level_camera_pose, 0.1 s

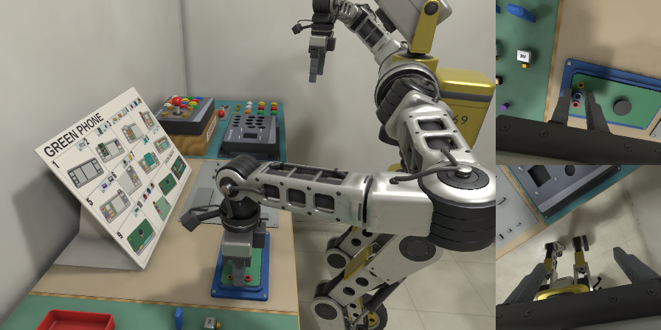R 227 224 1051, 0 100 0, 37 0 93, 110. L -8 464 435, 0 100 0, 7 0 100, 23. Base. Camera 496, 1 47 88, 100 -2 0
R557556513500600500537500593110 L498616359500600500507500600023 B500500500

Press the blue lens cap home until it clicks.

L498615359500600500507500600018
